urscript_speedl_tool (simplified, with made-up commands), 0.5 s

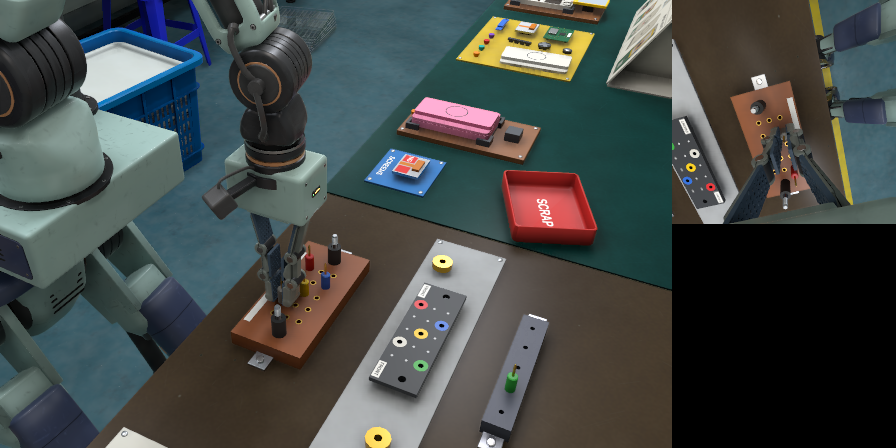R -63 569 632, 0 100 -1, -90 0 44, 10. Camera 613, 0 60 80, 100 0 0

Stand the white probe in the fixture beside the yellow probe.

speedl(in_tool([0.000, 0.000, 0.000, 0.00, 0.00, 0.00]), a=5)
rq_move(210)
